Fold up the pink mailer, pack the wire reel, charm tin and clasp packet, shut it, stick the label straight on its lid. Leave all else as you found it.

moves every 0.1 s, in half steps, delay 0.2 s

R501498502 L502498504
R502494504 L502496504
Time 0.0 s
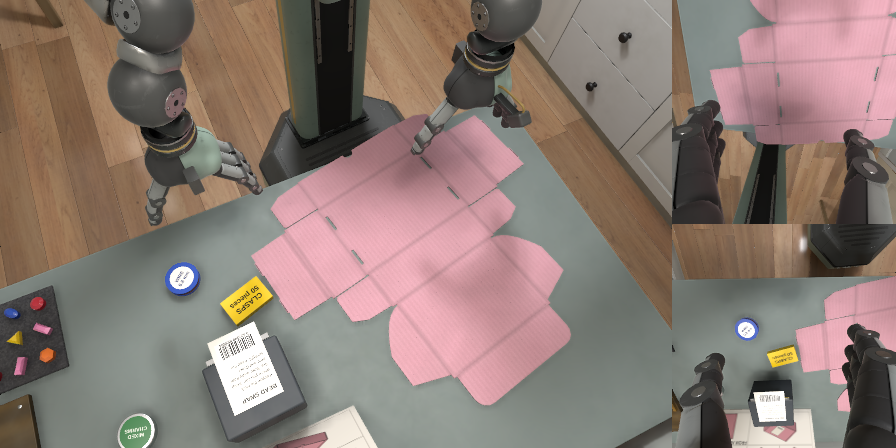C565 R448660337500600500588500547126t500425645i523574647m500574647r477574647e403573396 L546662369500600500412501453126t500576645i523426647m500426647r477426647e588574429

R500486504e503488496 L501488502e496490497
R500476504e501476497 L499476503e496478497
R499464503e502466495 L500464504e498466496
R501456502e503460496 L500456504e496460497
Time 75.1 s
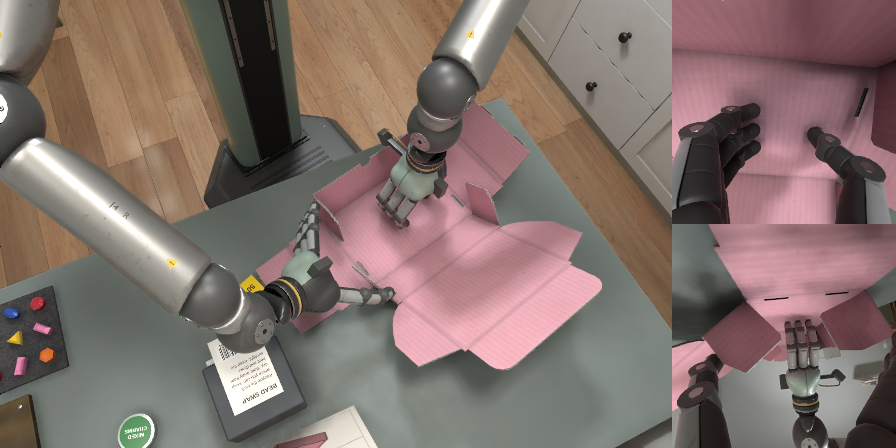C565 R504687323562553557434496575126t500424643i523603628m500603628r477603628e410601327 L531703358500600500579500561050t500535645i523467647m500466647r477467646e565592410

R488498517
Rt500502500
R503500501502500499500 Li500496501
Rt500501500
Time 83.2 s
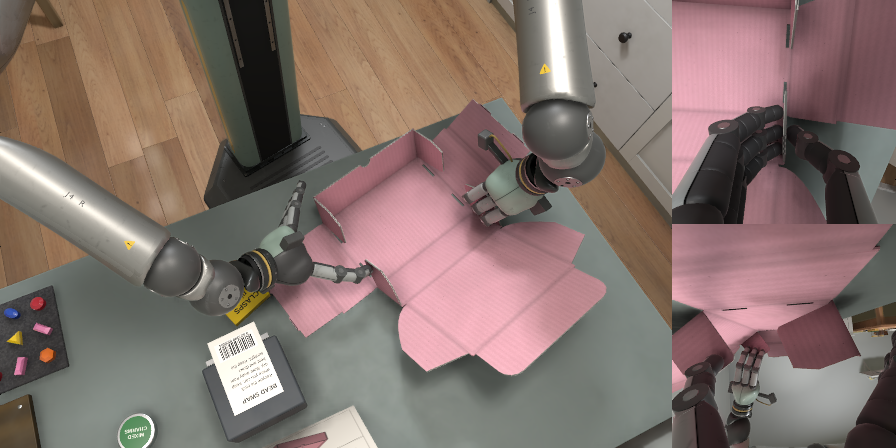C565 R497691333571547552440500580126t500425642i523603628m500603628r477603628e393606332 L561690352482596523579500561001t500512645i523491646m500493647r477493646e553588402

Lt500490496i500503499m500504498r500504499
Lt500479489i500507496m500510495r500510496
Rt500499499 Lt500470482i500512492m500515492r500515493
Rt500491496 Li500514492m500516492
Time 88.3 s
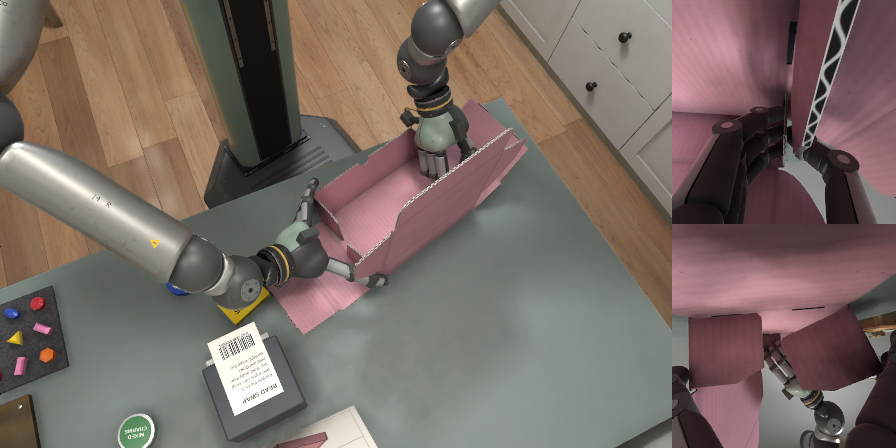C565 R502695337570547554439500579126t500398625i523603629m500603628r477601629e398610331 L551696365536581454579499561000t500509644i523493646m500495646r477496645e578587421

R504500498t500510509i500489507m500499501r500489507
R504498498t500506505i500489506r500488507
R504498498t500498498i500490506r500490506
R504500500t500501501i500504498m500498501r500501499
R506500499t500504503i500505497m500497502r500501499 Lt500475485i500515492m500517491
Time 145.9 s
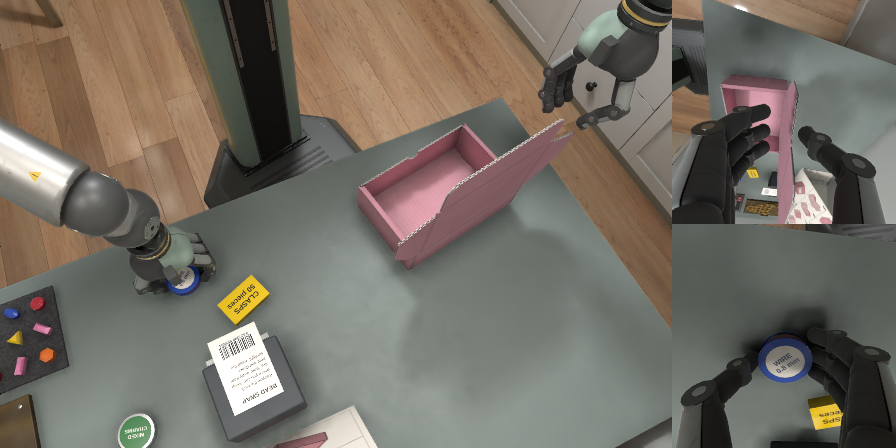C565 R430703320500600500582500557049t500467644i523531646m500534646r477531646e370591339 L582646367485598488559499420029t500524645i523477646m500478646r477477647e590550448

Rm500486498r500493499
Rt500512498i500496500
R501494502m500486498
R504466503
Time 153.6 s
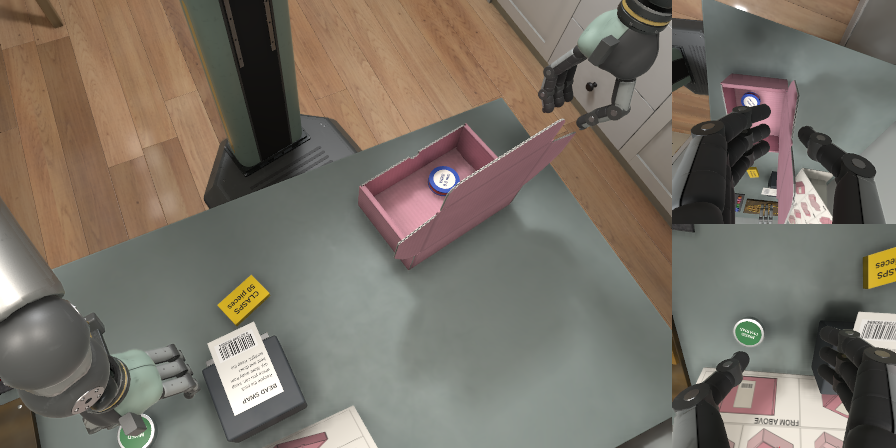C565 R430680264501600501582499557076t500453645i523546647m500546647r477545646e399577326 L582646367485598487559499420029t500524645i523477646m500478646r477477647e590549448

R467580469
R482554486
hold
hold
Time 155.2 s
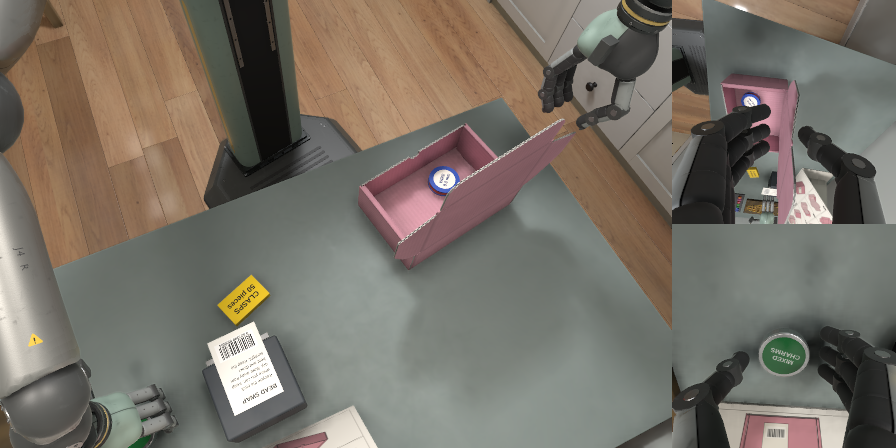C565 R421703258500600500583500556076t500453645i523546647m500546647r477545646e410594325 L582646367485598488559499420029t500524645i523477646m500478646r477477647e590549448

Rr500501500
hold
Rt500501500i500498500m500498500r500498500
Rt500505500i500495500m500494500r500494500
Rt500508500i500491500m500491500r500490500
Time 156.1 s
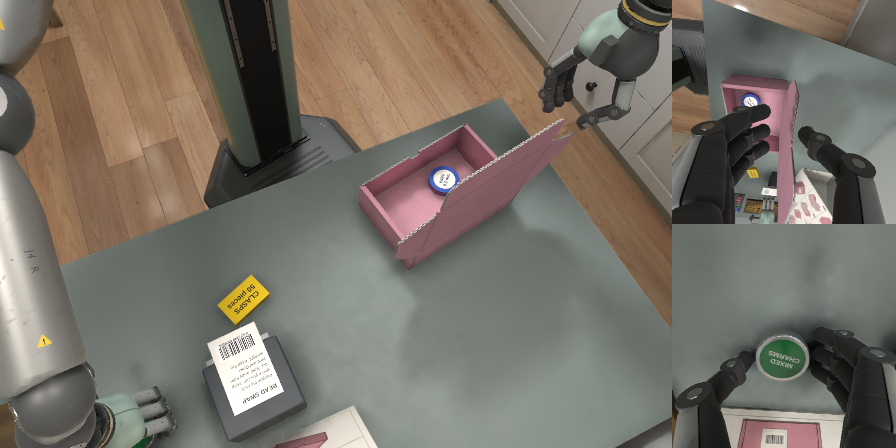C565 R421703258500600500583500556061t500459645i523538646m500537646r477535646e411595325 L582646367485598487559499420029t500524645i523477646m500478646r477477647e590549448

Rt500501500i500499500m500499500r500500501
Rt500505499m500496500r500498500
Rt500511498i500497499m500493499r500496499
Rt500515497i500495499m500491499r500494499
Ri500495499
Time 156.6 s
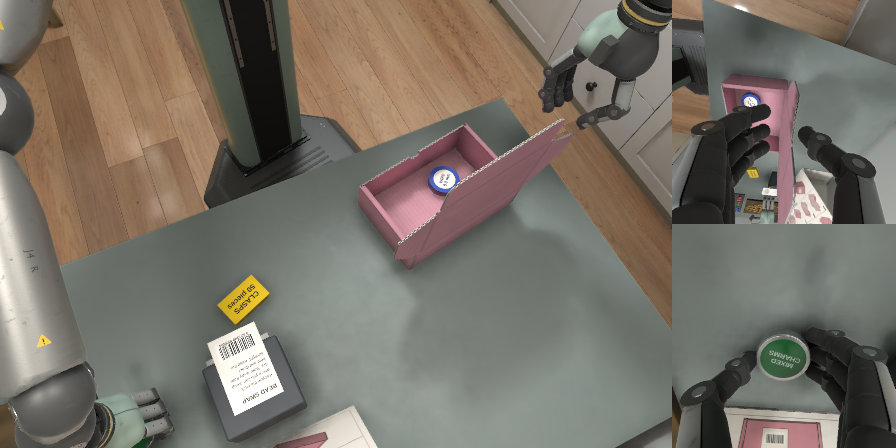C565 R421703258500600500583500556054t500463645i523532646m500534647r477530646e411595325 L582646367485598487559499420029t500524645i523477646m500478646r477477647e590549448

Rt500514497i500494499m500488498r500494499
Rt500514497m500487498
hold
R499498507
R502470508
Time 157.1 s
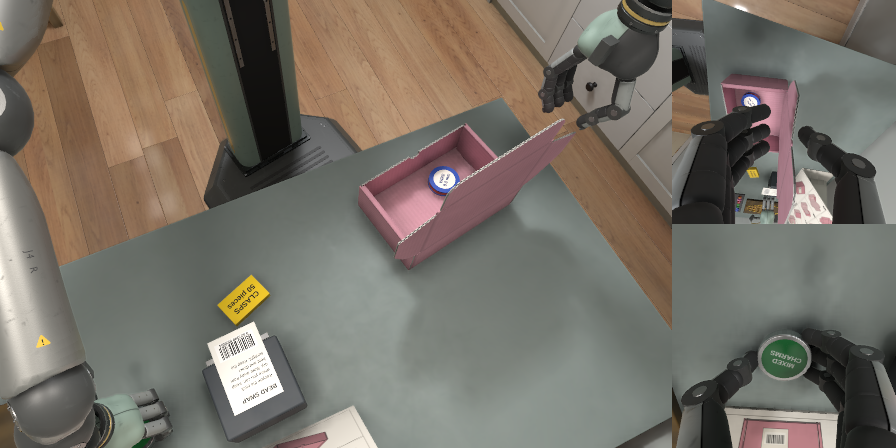C565 R421703258500600500583500556052t500465645i523527646m500535646r477527646e411595325 L582646367485598487559499420029t500524645i523477646m500478646r477477647e590549448

R504436509
R512410516
R523400529
R539410543
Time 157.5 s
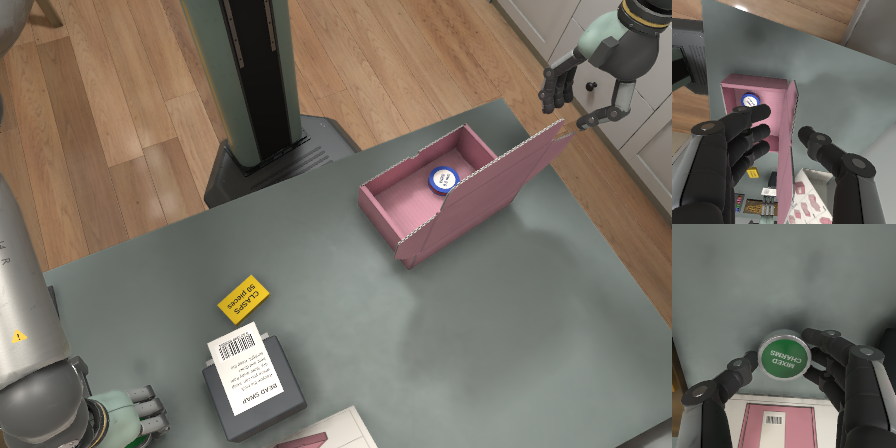C565 R423692259500600500583500556052t500465645i523527646m500535646r477527646e403586325 L582646367485598488559499420029t500524645i523477646m500478646r477477647e590549448

R554428556497500499500
R566456568
R571478572499500498500
R577490576498500496500
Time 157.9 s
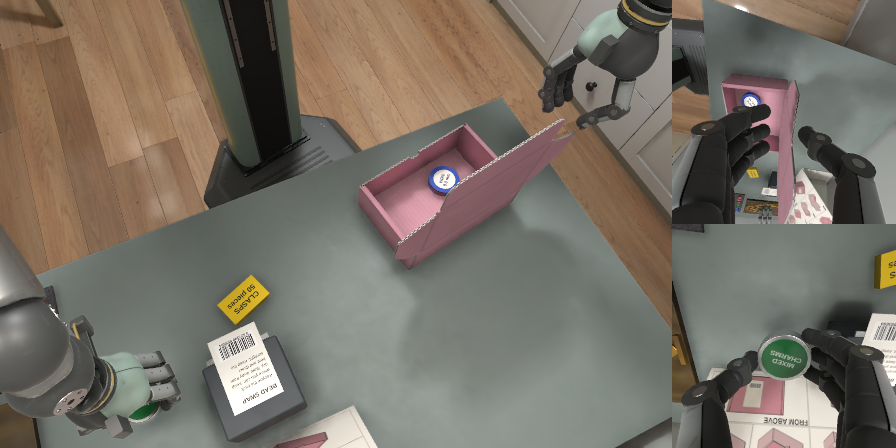C565 R432677269501600498583500556052t500465645i523527646m500535646r477527646e394577327 L582646367485598488559499420029t500524645i523477646m500478646r477477647e590549448

R575496577496500497500
R575498577496500497500
R578498578e524496490
R575498577498500496500
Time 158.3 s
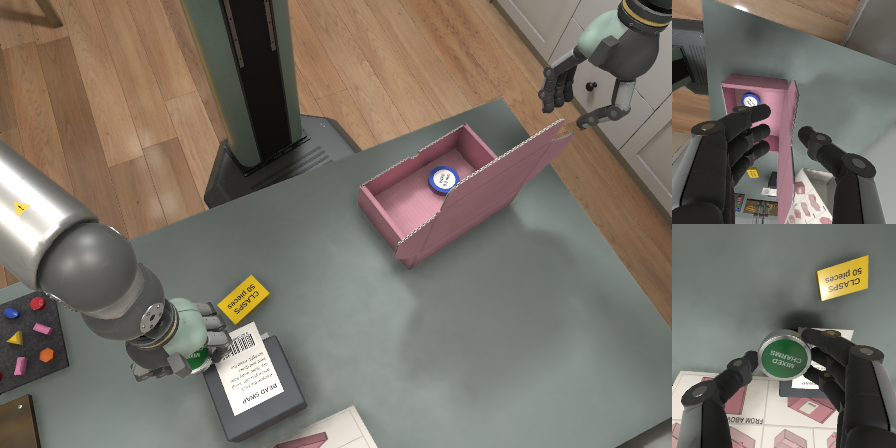C565 R448676285502600496583500556052t500465645i523527646m500535646r477527646e391577328 L582646367485598488559499420029t500524645i523477646m500478646r477477647e590549448

R575498577496500497500
R575498577496500497500
R575498577
R576498574496498497500e561500488
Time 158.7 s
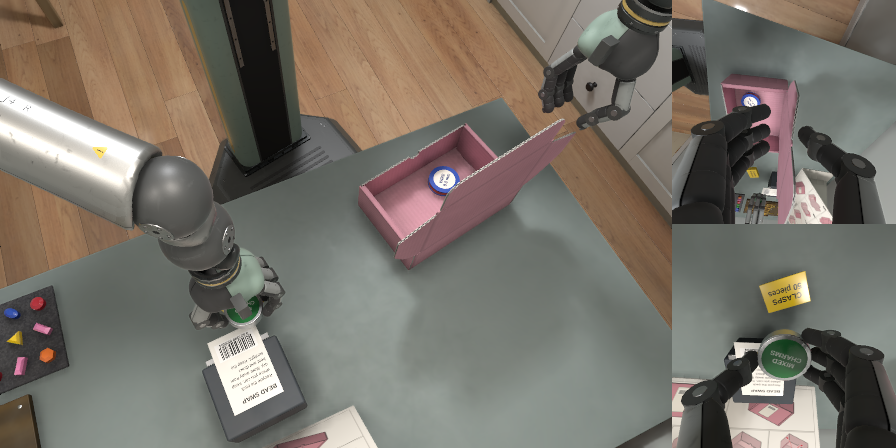C565 R467676304504600493583500556052t500465645i523527646m500535646r477527646e398577326 L582646367485598488559499420029t500524645i523477646m500478646r477477647e590549448

R579498575496498495500e568496489
R581498570496500495500
R581498567496500495500
R585498565493500495500
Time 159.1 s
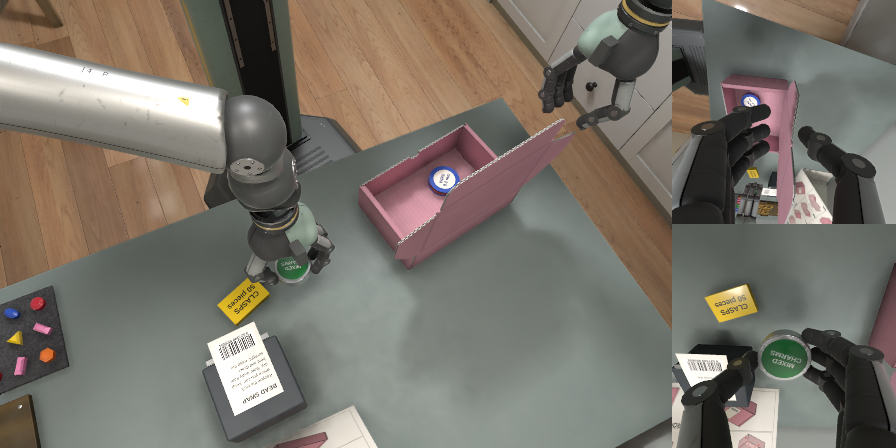C565 R482676317506599490583500556052t500465645i523527646m500535646r477527646e408577324 L582646367485598488559499420029t500524645i523477646m500478646r477477647e590549448

R586498558493500495500
R589498559493500495500e597506508
R589500559493500495500e602502513
R589498555493500495500
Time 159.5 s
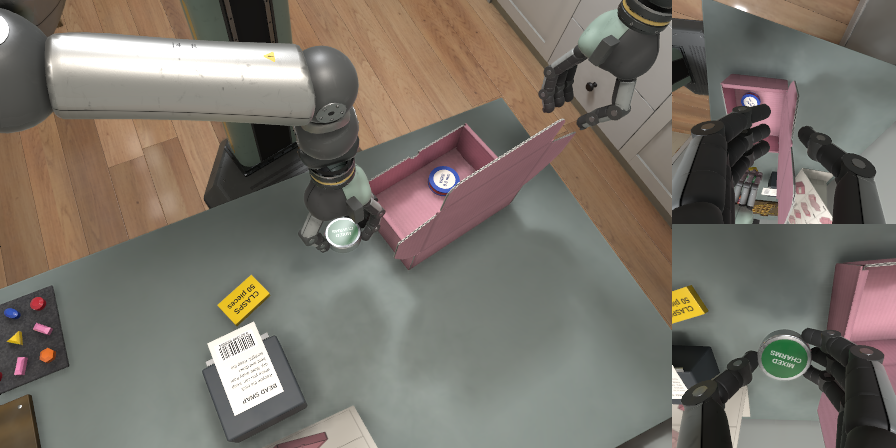C565 R504676333510598485583500556052t500465645i523527646m500535646r477527646e432579324 L582646367485598488559499420029t500524645i523477646m500478646r477477647e590549448

R591500551
R592502549e599504534
R592500549e604488545
R592500547e601488553
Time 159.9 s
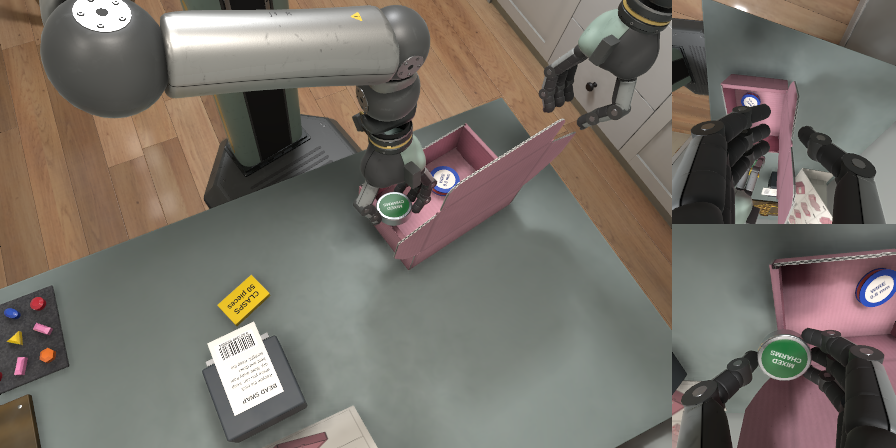C565 R525677344512598482583500556052t500465645i523527646m500535646r477527646e454580331 L582646367485598488559499420029t500524645i523477646m500478646r477477647e590549448

R593502546e591502556
R591506545e584514559
R582516540
R555544527
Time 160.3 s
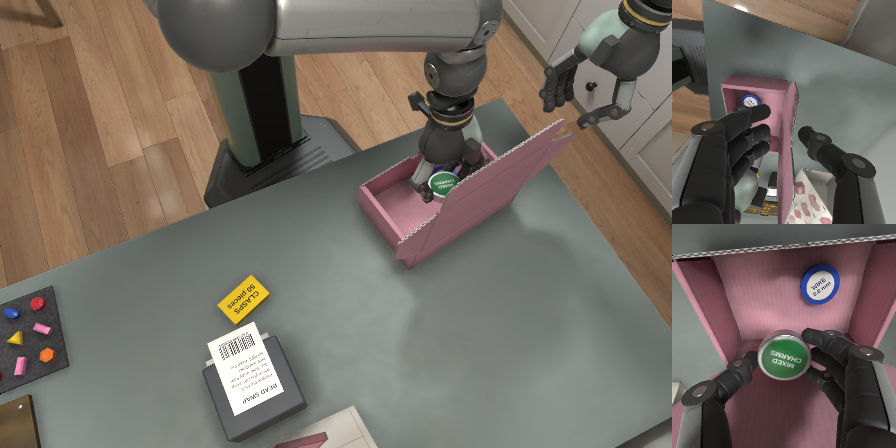C565 R546677354512598482583500556052t500465645i523527646m500535646r477527646e474579343 L582646367485598487559499420029t500524645i523477646m500478646r477477647e590549448

R529568510
R509582500
R500580496
R498564496
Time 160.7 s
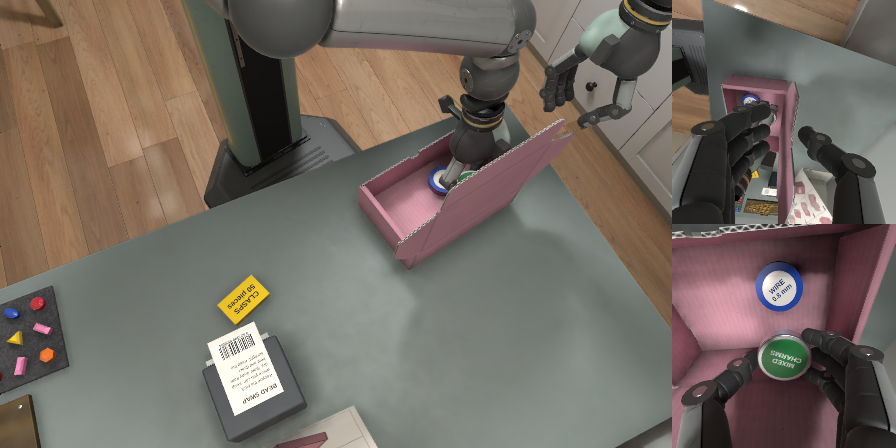C565 R555691357512598482583500556052t500465645i523527646m500535646r477527646e483589352 L582646367485598487559499420029t500524645i523477646m500478646r477477647e589550448

R498544501
R496520502
hold
R496502500
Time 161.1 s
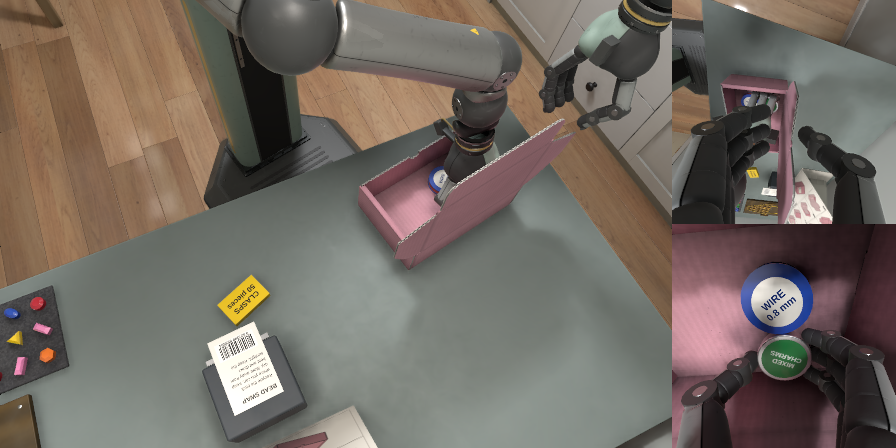C565 R556701357513598482583500556052t500465645i523527645m500535646r477527646e484596354 L582646367485598487559499420029t500524645i523477646m500478646r477477647e590550448

hold
Rt500511498i500499500m500490498r500496499
R496504500t500504500m500497500r500499500
Rt500499500i500501500m500501500r500501500
hold
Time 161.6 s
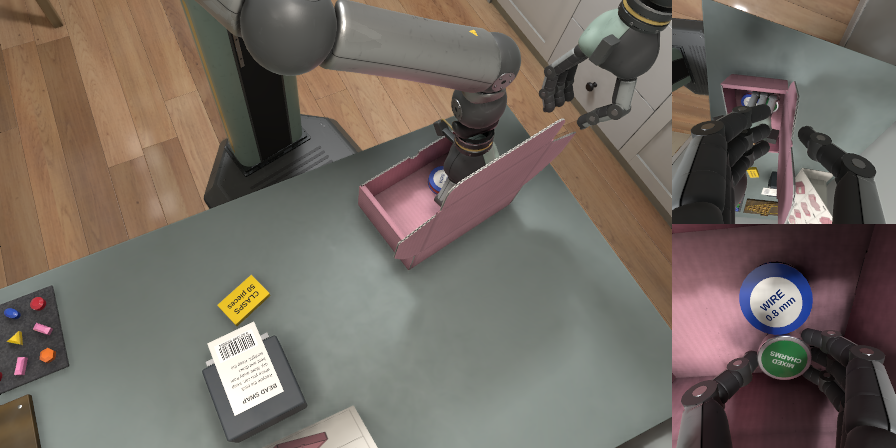C565 R556701357513598482583500556052t500465645i523527645m500535646r477527646e483596354 L582646367485598487559499420029t500524645i523477646m500478646r477477647e590550448

Ri500502501m500501500r500501500
R496498500t500499500m500501500r500502500
R494492501t500497500i500505501m500503500r500503500
R494462505t500493500i500512502m500507500r500509500
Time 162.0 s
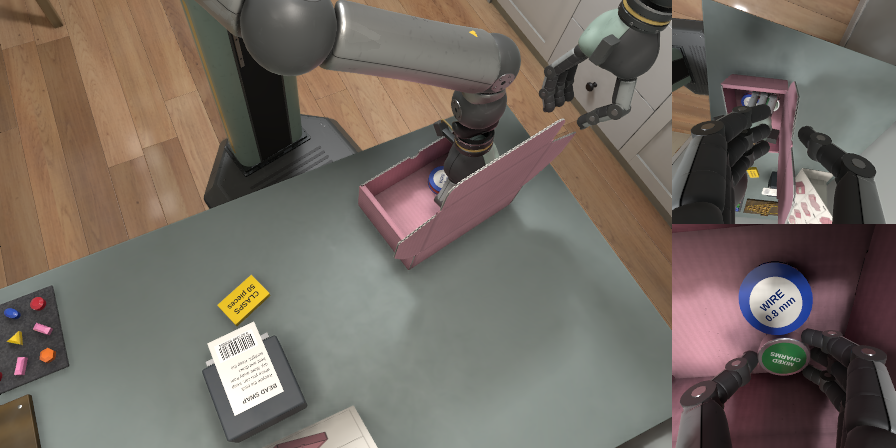C565 R556702357513598482583499556055t500463645i523527644m500536647r477528646e483596354 L582646367485598487559499420029t500524645i523477646m500478646r477477647e590550448

R491426509t500492500i500514501m500508500r500513500
R484404508t500495500m500505500
R470400503m500501500
R443428488
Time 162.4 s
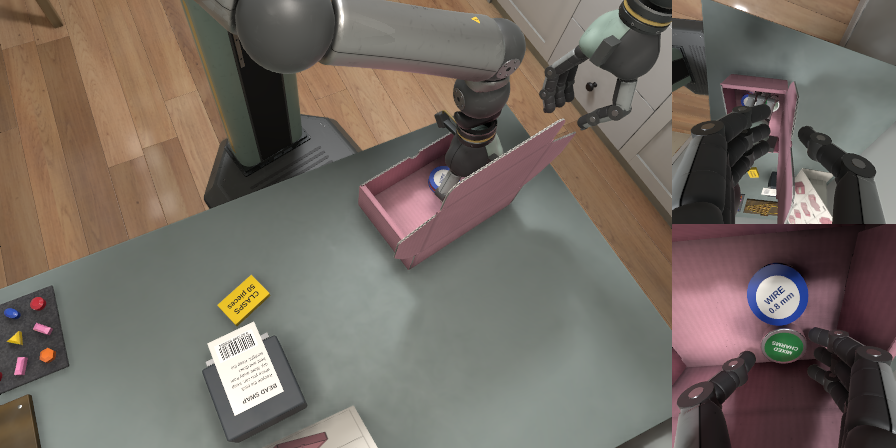C565 R555694358513597482583500556066t500458645i523537646m500542647r477536646e482591352 L583646367485598487559499420029t500524645i523477646m500478646r477477647e590550448

R415460472i500501501
R400482464r500501501e423480442
R399490460
R397492461501496502500
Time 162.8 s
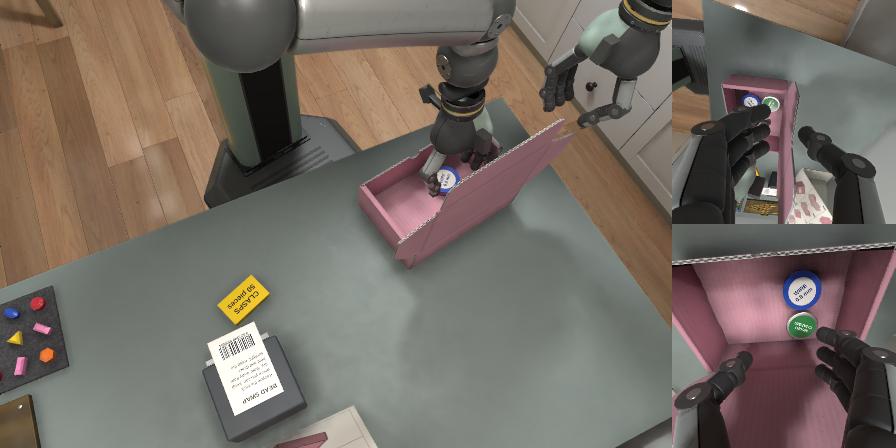C565 R543678355513597482583500556069t500456645i523542646m500543647r477542646e472582341 L582646367485598487559499420029t500524645i523477646m500478646r477477647e590550448

R401492461499488503500
R411494463500478504500
R421498465500468504500e418486473
R437500471501464506500
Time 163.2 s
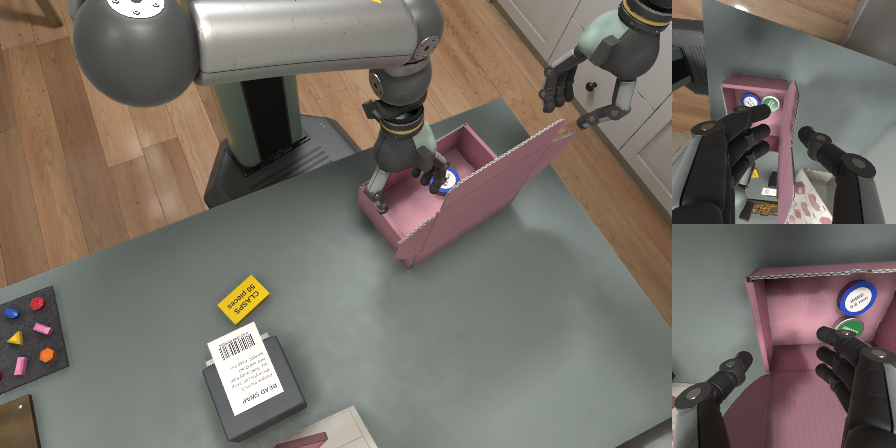C565 R522676346513597482580500560069t500456645i523542647m500543647r477543647e452579330 L582646367485598487559499420029t500524645i523477646m500478646r477477647e590549448

R450498475501464506500
R456500479501464506500
R461500479501464506500
R464498480500464504500
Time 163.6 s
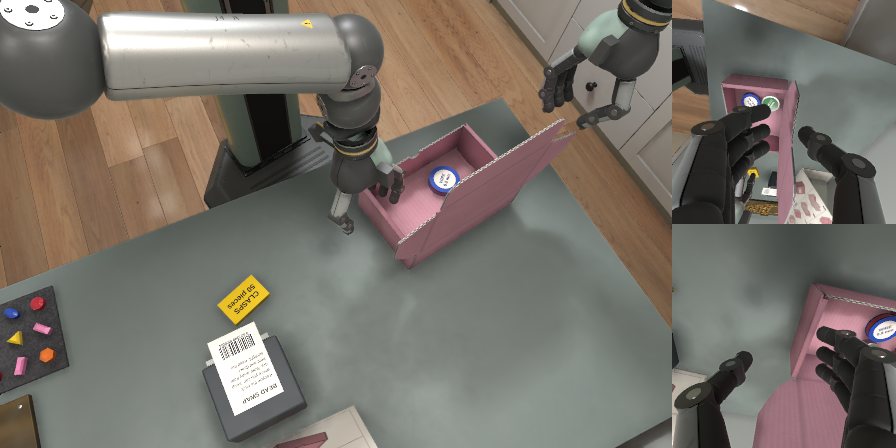C565 R507676340513598486562503578069t500456645i523542647m500543647r477543647e436576325 L582646367485598487559499420029t500524645i523477646m500478646r477477647e590550448

R464498480500464504500
R462500481501462506500
R464500480501462506500
R464500480500464504500e471488501
